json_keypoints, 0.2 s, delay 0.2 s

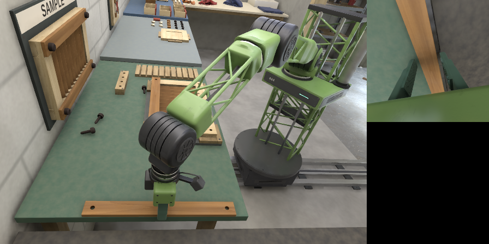R 1130 298 14, 0 0 -100, 52 85 -1, 51. Base. Camera 1335 584 564, -51 -61 -60, -81 57 11
{"arm": {"points": [1130.5, 298.4, 133.6, 1111.3, 267.7, 13.8, 1148.6, 328.4, 13.5]}, "base": [0.0, 0.0, 0.000]}

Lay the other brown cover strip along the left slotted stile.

{"arm": {"points": [1130.3, 298.3, 124.6, 1111.3, 267.7, 4.8, 1148.6, 328.4, 4.5]}}
